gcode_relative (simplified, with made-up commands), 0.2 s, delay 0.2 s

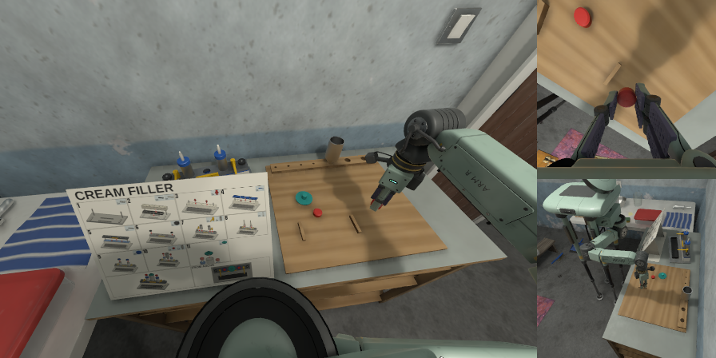R 514 -368 900, 0 0 -100, 63 -77 0, 28. Base. Head -7 47. Camera 235 -10 1341, 68 -9 -73, -13 -99 0

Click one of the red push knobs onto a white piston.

G91 G1 X22.0 Y41.7 Z11.3 A0.2 B0.0 C5.3 S0.5
